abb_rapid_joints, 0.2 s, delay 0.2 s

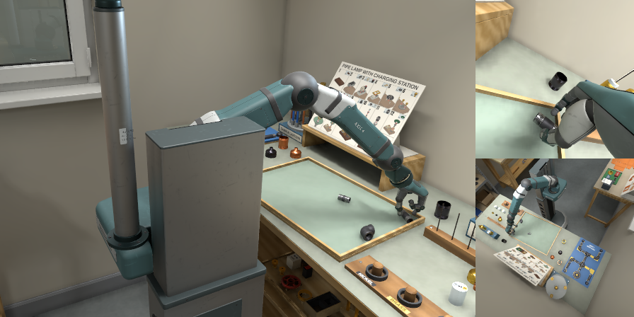R joints 106 56 75 12 10, -115 -690 39, 10 -4 -99, -40 -92 0, 18, tips 15 24 124, 15 70 125, 6 43 74. Torso joints 664. Base. Camera -869 382 743, 78 -46 -41, -50 -87 3
MoveAbsJ [105.9,55.7,75.1,11.8,9.9], vmax, fine, tool0;
g_MoveTo 17.7;
Set_thumb [15.4,23.9,124.1];
Set_index [15.2,69.9,125.4];
Set_middle [6.1,43.3,73.8];
Set_torso [663.8];
Set_base [0.0,0.0,0.0];

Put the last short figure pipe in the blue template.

MoveAbsJ [105.9,56.7,74.9,10.9,9.9], vmax, fine, tool0;
Set_thumb [15.4,25.2,124.0];
Set_index [15.2,68.2,125.1];
Set_middle [6.1,43.4,74.1];
Set_base [-0.1,0.0,0.0];
